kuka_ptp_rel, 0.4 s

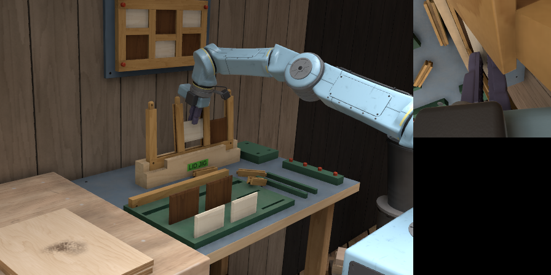R joints 7 72 32 27 -56 81 -106, 835 -8 153, 28 0 -96, 96 0 28, 6. Torso joints 588. Base. Camera -202 987 511, 67 -68 -28, -70 -71 5

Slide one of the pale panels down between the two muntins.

PTP_REL {A1 -0.27, A2 2.44, A3 -0.48, A4 -1.18, A5 0.43, A6 0.56, A7 -0.82}
GRIP(0.0)
